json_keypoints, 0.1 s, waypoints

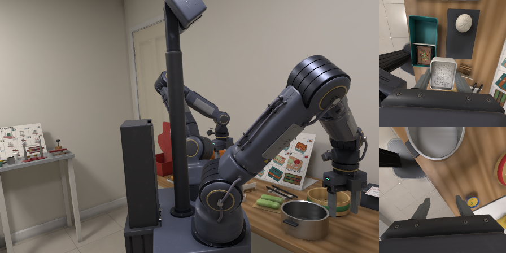R 439 -172 160, 0 0 -100, 100 7 0, 64. L 217 398 161, 1 0 -100, 89 46 1, 58. Base. Camera -92 -851 559, 12 98 -16, 99 -13 -5
{"right": {"points": [438.4, -172.0, 280.3, 396.9, -175.3, 160.3, 480.4, -169.6, 160.4]}, "left": {"points": [215.7, 398.0, 280.7, 251.0, 415.9, 161.0, 182.1, 379.9, 160.5]}, "base": [0.0, 0.0, 0.000]}

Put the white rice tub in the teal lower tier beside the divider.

{"right": {"points": [438.4, -173.1, 280.2, 396.8, -175.8, 160.1, 480.3, -169.4, 160.3]}, "left": {"points": [122.2, 443.7, 228.0, 154.5, 462.6, 107.9, 89.7, 424.8, 108.0]}, "base": [0.0, -0.1, 0.000]}
